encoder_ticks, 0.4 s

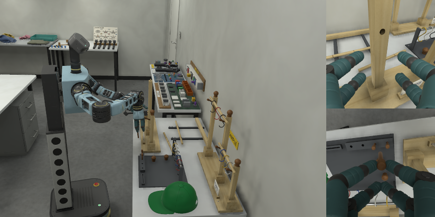R joints 106 78 -106 127 84 -87 -23, 401 -313 219, 10 -9 -99, 32 95 -5, 8, tips 19 -11 130, 19 13 130, -19 6 130, -19 -5 130. L joints 30 39 -63 122 -5 -41 144, 494 -11 193, 76 -57 -32, -59 -81 3, 46, tips 19 31 131, 19 -31 131, -19 -31 131, -19 31 131. Torso joints 703. Base. Camera 40 -1786 1060, 29 86 -42, 95 -30 5
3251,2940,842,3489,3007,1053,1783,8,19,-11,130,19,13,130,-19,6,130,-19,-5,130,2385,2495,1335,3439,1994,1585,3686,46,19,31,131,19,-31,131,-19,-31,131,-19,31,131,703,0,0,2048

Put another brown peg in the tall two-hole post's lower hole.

3363,2718,882,3587,3021,975,2109,0,19,-4,128,19,2,126,-19,-4,125,-19,5,125,2707,2666,1113,3386,2399,1932,3517,46,19,31,132,19,-31,131,-19,-31,131,-19,31,131,701,0,0,2048
